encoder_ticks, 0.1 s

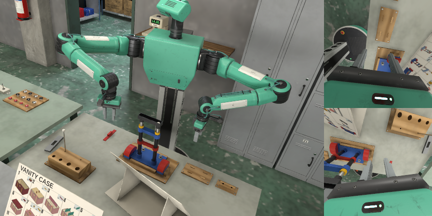R joints 102 46 -106 112 -85 80 55, 535 -200 338, 0 0 -100, 17 -98 0, 32. L joints 92 63 -113 135 75 -74 -28, 387 259 241, 0 -1 -100, 98 -21 0, 60. Torso joints 714. Base. Camera 1537 269 1141, -82 -16 -55, -26 96 10
3207,2566,843,3324,1081,2960,2673,32,3094,2764,764,3588,2906,1207,1732,60,714,0,0,2048

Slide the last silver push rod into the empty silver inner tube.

3199,2623,820,3302,1060,2951,2614,32,3091,2763,762,3586,2903,1209,1732,60,716,0,0,2048
